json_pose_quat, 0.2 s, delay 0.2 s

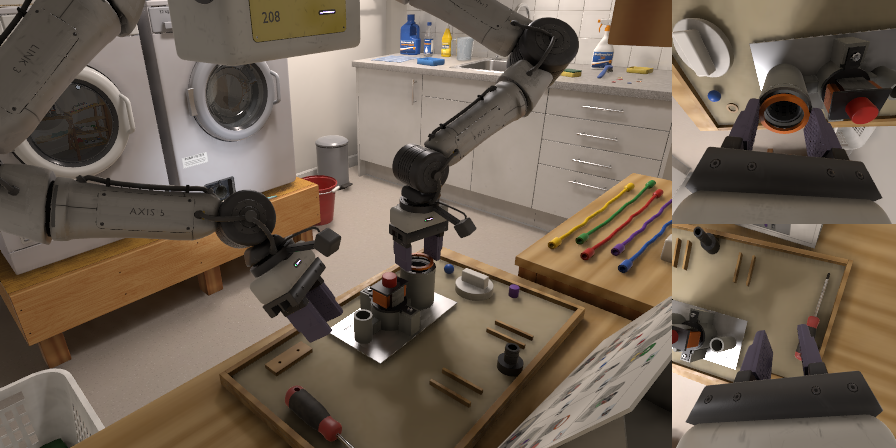R 348 -223 163, 55 25 -80, 42 -91 1, 34. L 290 72 116, 0 1 -100, -26 -97 -1, 57. Base. Camera 761 -579 570, -65 62 -43, 70 71 -4
{"right": {"position": [0.348, -0.223, 0.163], "rotation": [0.066, -0.926, -0.205, -0.310], "gripper": 0.034}, "left": {"position": [0.290, 0.072, 0.116], "rotation": [0.005, -0.991, 0.131, -0.001], "gripper": 0.057}, "base": [0.000, 0.000, 0.000]}

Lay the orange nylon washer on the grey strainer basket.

{"left": {"position": [0.291, 0.072, 0.109], "rotation": [0.001, -0.991, 0.130, 0.000], "gripper": 0.054}}
